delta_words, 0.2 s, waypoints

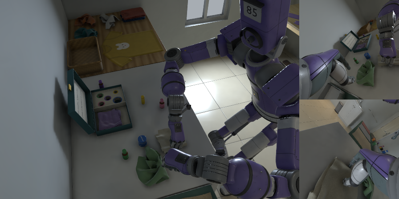R 73 955 602, -26 96 -3, 26 4 -96, 24, tips 15 20 124, 16 75 126, 6 43 74, -10 40 66. L 45 778 403, -21 97 15, 79 26 -55, 14, tips 15 -27 124, 15 -67 125, 6 -44 74, -10 -40 66. Base. Camera 971, -3 72 69, 100 5 0

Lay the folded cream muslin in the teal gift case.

R down 5t500500500i500500500m500501500r500500500 L right 0 close 1t500500500i500500500m500500500r500500500 B500500500
